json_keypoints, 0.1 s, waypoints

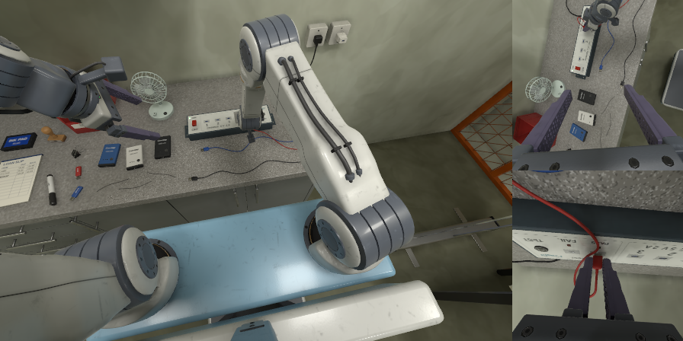R 863 -78 64, 75 1 -67, 0 100 1, 15. L 585 164 382, 46 -27 -85, -87 -32 -37, 80. Camera 224 -12 727, 48 -9 -87, -19 -98 0
{"right": {"points": [773.2, -79.0, 143.6, 862.5, -95.4, 63.4, 862.6, -60.9, 63.9]}, "left": {"points": [529.7, 196.2, 484.0, 541.2, 148.2, 363.8, 628.4, 179.8, 401.0]}}

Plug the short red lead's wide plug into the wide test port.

{"right": {"points": [771.5, -79.8, 132.6, 859.3, -88.7, 50.6, 859.3, -68.7, 50.9]}, "left": {"points": [530.5, 195.9, 483.8, 541.9, 147.9, 363.6, 629.1, 179.4, 400.7]}}
